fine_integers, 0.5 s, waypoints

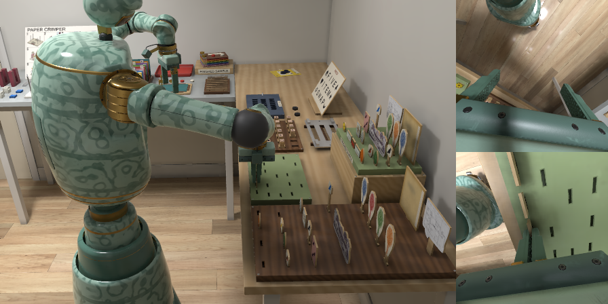R 444 -221 21, 0 0 -100, 91 -42 0, 3. L 319 222 221, 0 0 -100, 0 100 0, 110. Base. Camera -122 -1271 748, 36 81 -47, 91 -42 -2
44417,-22054,2056,26458,16934,-58,303,31886,22203,22063,-6,31414,-1,11000,0,0,0

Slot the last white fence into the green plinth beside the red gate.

44393,-22131,1812,26471,16938,-68,1803,31938,22167,22049,-5,31420,2,11000,-3,2,0
